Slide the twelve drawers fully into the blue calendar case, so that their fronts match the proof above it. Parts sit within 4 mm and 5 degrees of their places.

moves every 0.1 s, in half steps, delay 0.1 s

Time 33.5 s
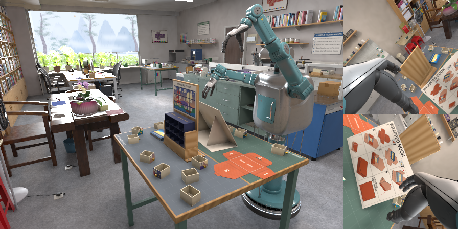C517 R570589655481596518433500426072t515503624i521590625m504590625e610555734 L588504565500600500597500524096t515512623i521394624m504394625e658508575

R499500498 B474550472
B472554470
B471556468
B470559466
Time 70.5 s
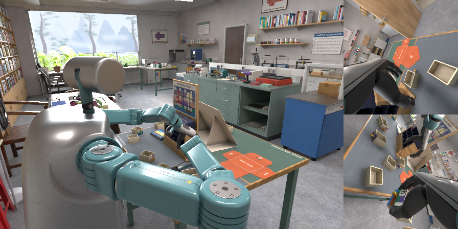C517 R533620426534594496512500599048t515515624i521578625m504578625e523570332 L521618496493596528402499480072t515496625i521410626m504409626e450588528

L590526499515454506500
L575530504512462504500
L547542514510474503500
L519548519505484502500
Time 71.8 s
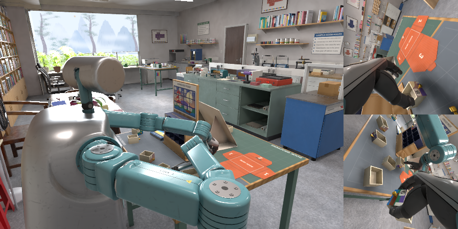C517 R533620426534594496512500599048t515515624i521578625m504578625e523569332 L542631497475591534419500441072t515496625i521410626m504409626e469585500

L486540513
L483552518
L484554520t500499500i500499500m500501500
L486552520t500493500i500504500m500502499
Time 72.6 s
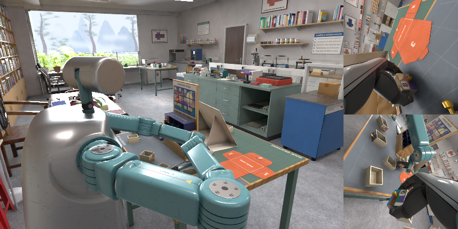C517 R533621426534594496512500599048t515515624i521578625m504578625e523570332 L537646503475591534419500441061t515490625i521413626m504415625e465593506

hold
Lt500498500i500501500m500503500
Lt500497500i500503500m500505500
Lm500505500
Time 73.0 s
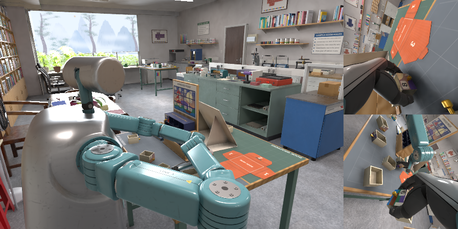C517 R533620426534594496512500599048t515515624i521578625m504578625e523570331 L537647503475591534419500441060t515491625i521415626m504416625e465593506

Lt500496500i500504500m500505500
Li500504500m500505500
Lt500496500i500504500m500505500
Lt500501500i500505500m500499500
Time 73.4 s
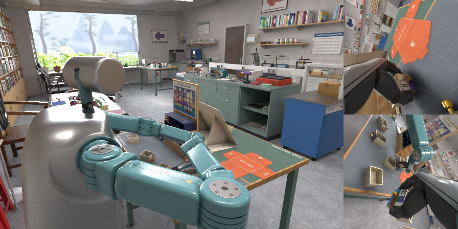C517 R533620426534594496512500599048t515515624i521578625m504578625e523570332 L537646503475591534419500441053t515488625i521420626m504421625e465593506

Li500505500m500499500
Li500501500m500501500
Lt500491499i500503499m500504499
Lt501483498i500507499m500506499
Lt501479497i500511498m500507498
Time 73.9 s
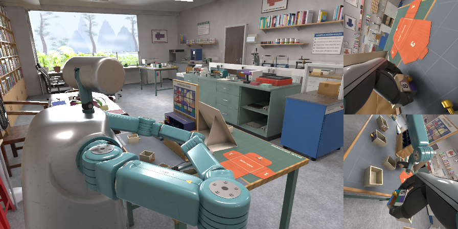C517 R533620426534594496512500599048t515515624i521578625m504578625e523570332 L537646503475591534419500441052t515489625i521422626m504422625e465593506

L500496500t501482497
L500468500500502500500t501481497i500513498m500509498
L495440498500506500500
L476436485499524498500
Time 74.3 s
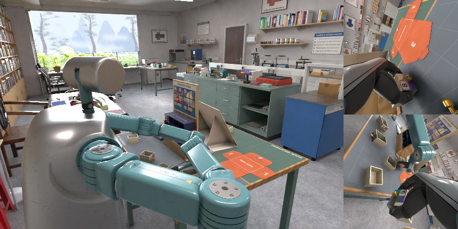C517 R533621426534594496512500599048t515515624i521578625m504578625e523570332 L537644503475591534419500441048t515486624i521423625m504422625e465592506

L453448474497546499500
L440464468497558499500e446488582
L436480467498562501500
L433490472499564503500
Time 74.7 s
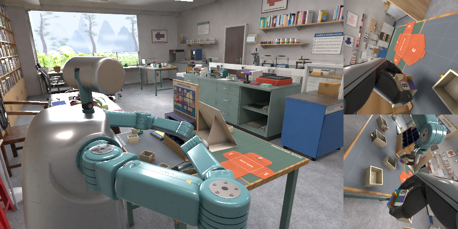C517 R533620426534594496512500599048t515515624i521578625m504578625e523570331 L530633498487591539406501467048t516486624i521423625m504423625e457588520

L433490483499564503500
L430488501501564502500
L429486516503564501500
L428484535506564500500e384466569
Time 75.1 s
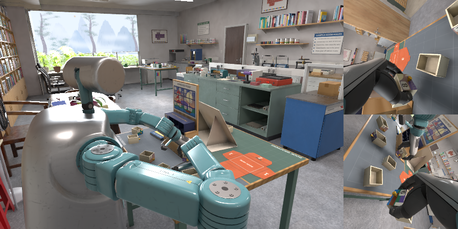C517 R533620426534594496512500599048t515515624i521578625m504578625e523570331 L516630495506591540401500513048t516486624i521423625m504423625e442587535

L427482552508564497500e369456562
L425480570508564497500
L427478582509562495500
L435478581508554493500
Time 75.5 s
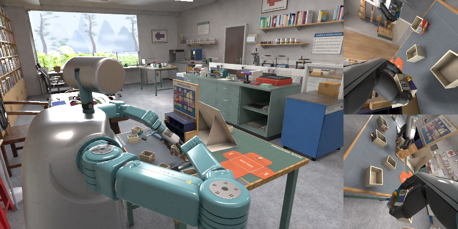C517 R533621426534594496512500599048t515515624i521578625m504578625e523570331 L501626505526589538418500557048t516486624i521423625m504423625e414579548

L442480577508546491500
L450482576506542492500
L454484577506540492500
L460484575506540492500
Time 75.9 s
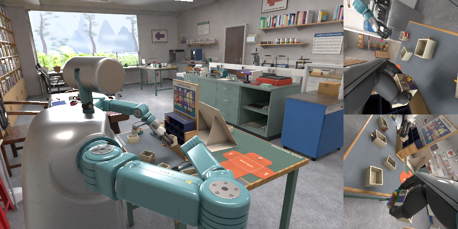C517 R533620426534594496512500599048t515515624i521578625m504578625e523570331 L489621521544585530443500582048t516486624i521423625m504423625e389572549

L475486568506536492500
L503488552502524495500
L522494535501512497500
L520500516e521496506
